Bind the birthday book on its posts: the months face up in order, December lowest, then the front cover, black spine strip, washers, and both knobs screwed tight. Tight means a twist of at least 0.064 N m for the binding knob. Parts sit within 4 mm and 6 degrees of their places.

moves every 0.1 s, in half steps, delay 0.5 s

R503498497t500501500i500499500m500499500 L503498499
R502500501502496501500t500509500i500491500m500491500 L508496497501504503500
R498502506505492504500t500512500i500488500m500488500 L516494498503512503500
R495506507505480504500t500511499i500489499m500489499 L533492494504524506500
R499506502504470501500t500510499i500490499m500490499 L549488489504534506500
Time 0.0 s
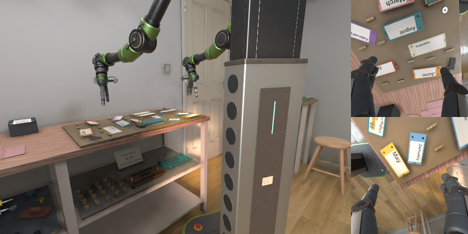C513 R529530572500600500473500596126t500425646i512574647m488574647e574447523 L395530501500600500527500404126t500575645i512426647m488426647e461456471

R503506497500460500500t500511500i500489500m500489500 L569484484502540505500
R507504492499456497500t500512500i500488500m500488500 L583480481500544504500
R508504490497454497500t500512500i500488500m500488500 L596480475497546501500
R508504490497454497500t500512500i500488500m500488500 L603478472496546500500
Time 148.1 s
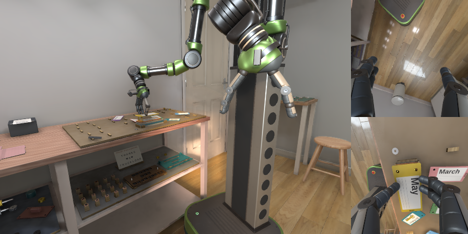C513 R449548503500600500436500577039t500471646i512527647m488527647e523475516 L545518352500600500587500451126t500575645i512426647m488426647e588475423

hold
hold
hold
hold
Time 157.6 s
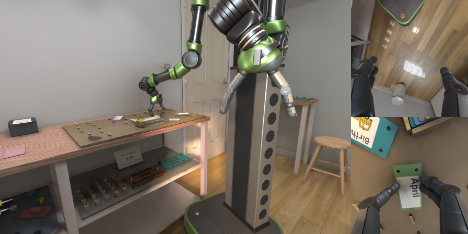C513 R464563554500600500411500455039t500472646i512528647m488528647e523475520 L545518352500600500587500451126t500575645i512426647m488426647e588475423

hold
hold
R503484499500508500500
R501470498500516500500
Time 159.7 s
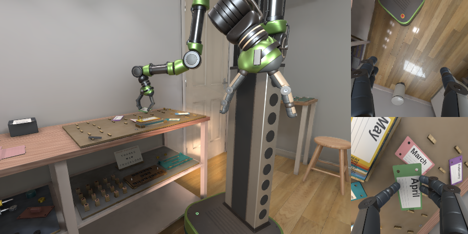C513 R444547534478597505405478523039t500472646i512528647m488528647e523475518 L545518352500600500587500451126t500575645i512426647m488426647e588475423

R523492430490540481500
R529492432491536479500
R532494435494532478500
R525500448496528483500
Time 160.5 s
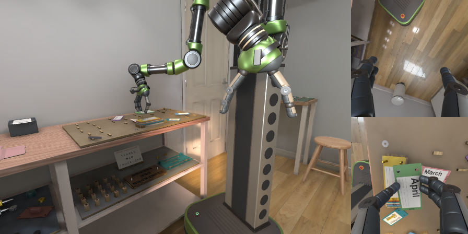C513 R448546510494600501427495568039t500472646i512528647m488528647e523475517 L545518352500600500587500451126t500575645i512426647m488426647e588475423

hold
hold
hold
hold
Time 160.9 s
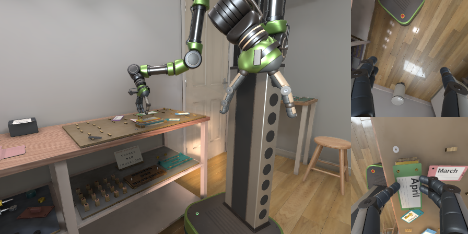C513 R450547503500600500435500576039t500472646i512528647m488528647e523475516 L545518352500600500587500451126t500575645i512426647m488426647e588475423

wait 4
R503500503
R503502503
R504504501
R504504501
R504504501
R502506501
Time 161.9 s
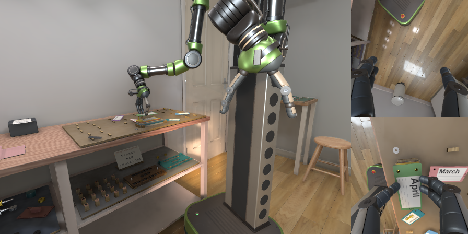C513 R450547503500600500435500576039t500472646i512528647m488528647e523475516 L545518352500600500587500451126t500575645i512426647m488426647e588475423

R502508501
R502514501
R502522501
R502528501
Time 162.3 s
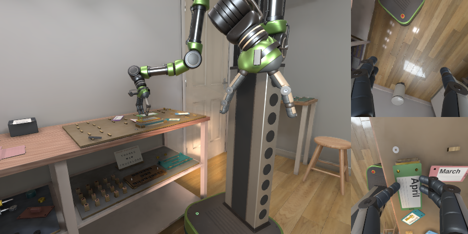C513 R450548504500600500435500576039t500472646i512528647m488528647e523475516 L545518352500600500587500451126t500575645i512426647m488426647e588475423

R502524501
R500516500t500504499
R502508501t500501499i500499499m500499499
Rt500496500i500504500m500504500
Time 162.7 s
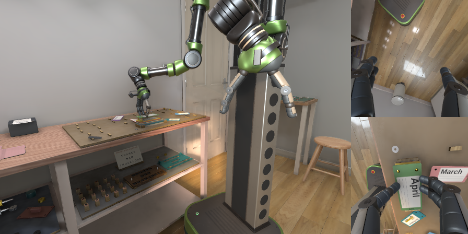C513 R450550504500600500435500576039t500472646i512528647m488528647e523475516 L545518352500600500587500451126t500575645i512426647m488426647e588475423

Rt500493500i500507500m500507500
Rt500493500
hold
hold
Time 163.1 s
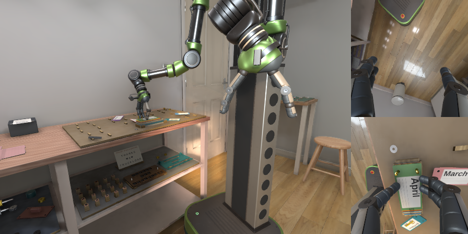C513 R450554504500600500435500576039t500471646i512528647m488528647e522475516 L545518352500600500587500451126t500575645i512426647m488426647e588475423

hold
hold
hold
R502498501
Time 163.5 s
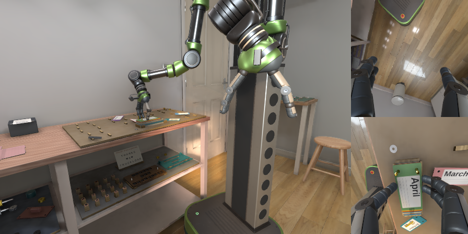C513 R450555504500600500435500576053t500464646i512534647m488534647e522475516 L545518352500600500587500451126t500575645i512426647m488426647e588475423

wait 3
R502476501t500503500i500498500m500498500
R501454503t500504500i500497500m500497500
R494448509499490502500t500502500i500498500m500498500
R483460515500478506500i500499500m500499500
R470478521499466513500t500499500i500501500m500501500
R458492524500462517500
R455500527502460518500
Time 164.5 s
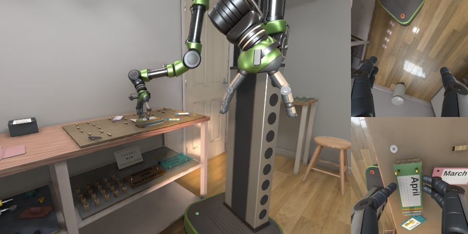C513 R450553504500600500435500576051t500465646i512534647m488534647e522475516 L545518352500600500587500451126t500575645i512426647m488426647e588475423

R456502530502458518500
R460500530504458517500
R467500530505458515500
R472500528506458513500
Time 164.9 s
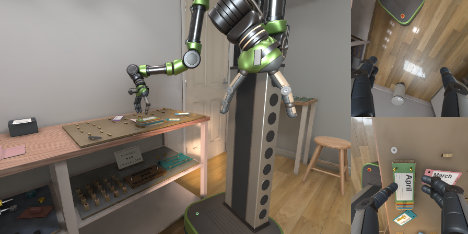C513 R446546507494600499424496564050t500466646i512533647m488533647e521475517 L545518352500600500587500451126t500575645i512426647m488426647e588475423

R474500526506456511500
R480500529505456509500
R483500528506456507500
R489500528507456505500
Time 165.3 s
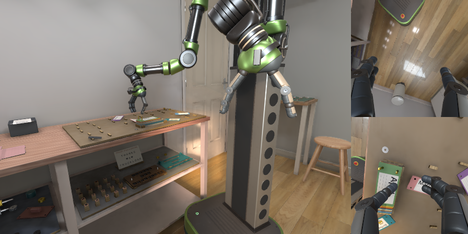C513 R438547512484599498411487543050t500466646i512533647m488533647e516474517 L545518352500600500587500451126t500575645i512426647m488426647e588475423

R494502526506454500500
R500504526505454498500
R508504524506456496500
R515508523505456493500
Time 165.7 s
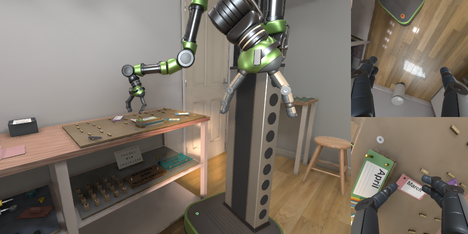C513 R434547517479598496404480518050t500466646i512533647m488533647e513473517 L545518352500600500587500451126t500575645i512426647m488426647e588475423

R520510521504456491500
R516516519505456493500
R509522514505458498500
R505526510504458501500
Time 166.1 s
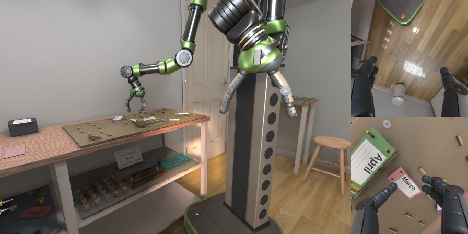C513 R433548521481598494402481490050t500466646i512533647m488533647e511473518 L545518352500600500587500451126t500575645i512426647m488426647e588475423

R502528507502460505500
R500526504502468505500
R501522503502476505500
R501516503
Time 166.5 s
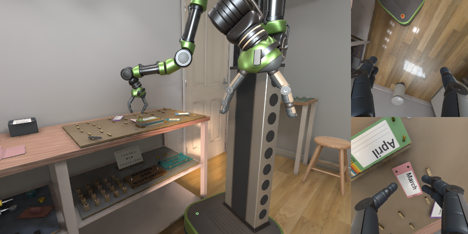C513 R436550524487599492408485465050t500466646i512533647m488533647e511473518 L545518352500600500587500451126t500575645i512426647m488426647e588475423

R502510501501494503500
R502506501
hold
hold
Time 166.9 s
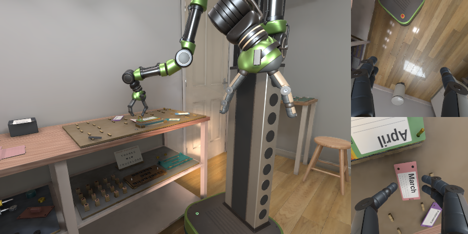C513 R436555525487599490417483446050t500466646i512533647m488533647e511473517 L545518352500600500587500451126t500575645i512426647m488426647e588475423

hold
hold
hold
hold
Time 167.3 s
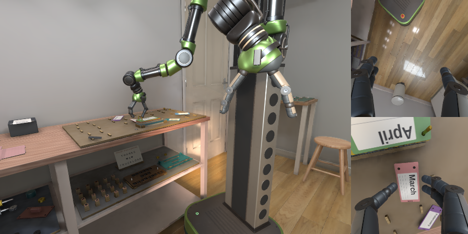C513 R436557525486599490419483444050t500466646i512533647m488533647e512473517 L545518352500600500587500451126t500575645i512426647m488426647e588475423

R505510504496500505500
R507520505493500508500
R507528505
R502526501
R498520499499500502500
R499514497
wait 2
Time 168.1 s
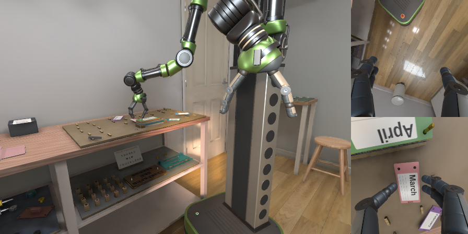C513 R436559526483598488420479444050t500466646i512533647m488533647e513473518 L545518352500600500587500451126t500575645i512426647m488426647e588475423

Rt500504500i500496500m500496500
Rt500505500i500495500m500495500
Rt500505500i500495500m500495500
Rt500505500i500495500m500495500
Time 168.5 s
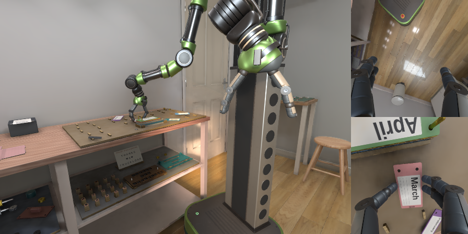C513 R436563526482598487420478445050t500466646i512533647m488533647e512473518 L545518352500600500587500451126t500575645i512426647m488426647e588475423

Rt500505500i500495500m500495500
Rt500505500i500499500m500499500
R502500501t500502499i500498499m500498499
Rt500504499i500496499m500497499
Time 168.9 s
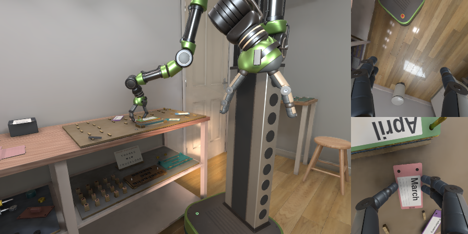C513 R436563526482598487420478444043t500469646i512530647m488530647e512473518 L545518352500600500587500451126t500575645i512426647m488426647e588475423

Rm500496499
R502494501
R502490501
R502482501
R502478501
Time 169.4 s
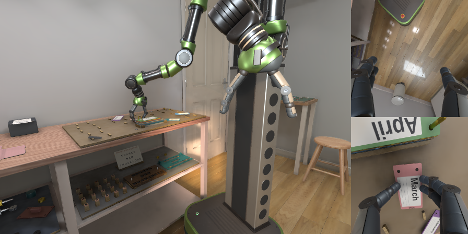C513 R436563526482598487420478444039t500472646i512529647m488529647e512473518 L545518352500600500587500451126t500575645i512426647m488426647e588475423

R502474501
R502476501
R502484501
R502492501
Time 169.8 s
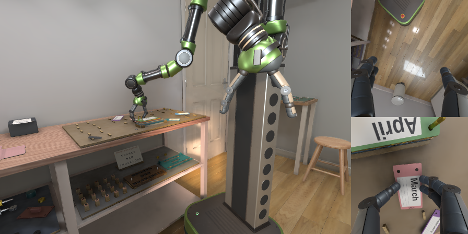C513 R436562526482598487420478444039t500472646i512528647m488528647e512473518 L545518352500600500587500451126t500575645i512426647m488426647e588475423

hold
hold
R502490501499508497500
R502482501500516496500
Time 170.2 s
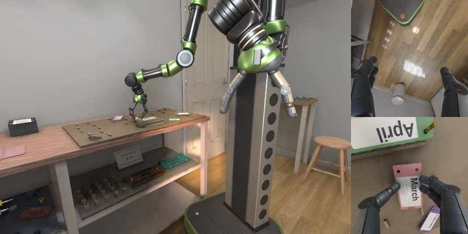C513 R436558526482598487420478444039t500472646i512528647m488528647e514473518 L545518352500600500587500451126t500575645i512426647m488426647e588475423

R503472499498528493500
R504468495497536492500
R507466492497542490500
R506466490497544492500
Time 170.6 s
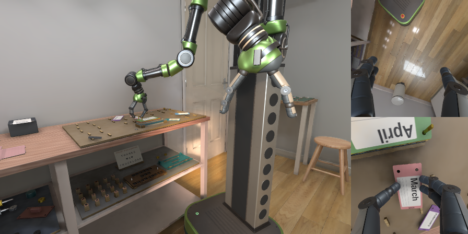C513 R436557526483598487419478445039t500472646i512528647m488528647e514473518 L545518352500600500587500451126t500575645i512426647m488426647e588475423

R497470486497546497500
R487476484497546503500
R482480480495546507500
R485486477495546507500
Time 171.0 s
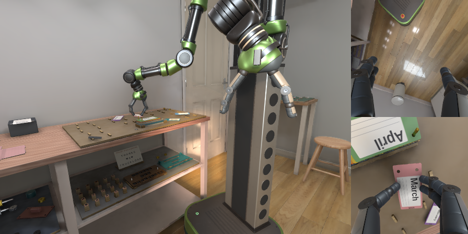C513 R436552525484598489409482462039t500472646i512528647m488528647e512473518 L545518352500600500587500451126t500575645i512426647m488426647e588475423

R495490474496546505500
R502492473495546502500
R512494470494546498500
R516496470493546495500
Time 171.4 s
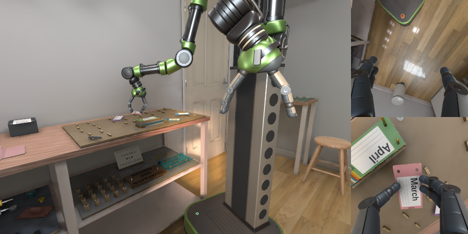C513 R434548522482598492402481489039t500472646i512528647m488528647e512473518 L545518352500600500587500451126t500575645i512426647m488426647e588475423

R523498470495544491500
R527498470494544489500
R531498469494544487500
R536496469495544485500
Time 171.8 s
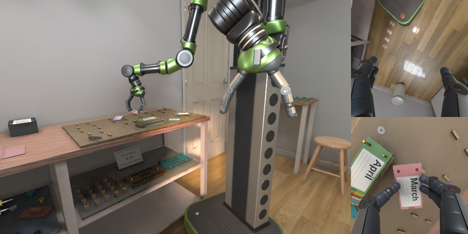C513 R433547518478598495403479514039t500472646i512528647m488528647e513473518 L545518352500600500587500451126t500575645i512426647m488426647e588475423

R542496469496544483500
R547494469497542481500
R550496470499540480500
R547496473501538481500
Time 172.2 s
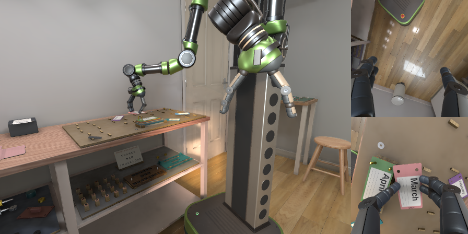C513 R438546512483599498411486543039t500472646i512528647m488528647e516474517 L545518352500600500587500451126t500575645i512426647m488426647e588475423

R534502479501532486500
R521506485501524492500
R510510491499514497500
R506508496
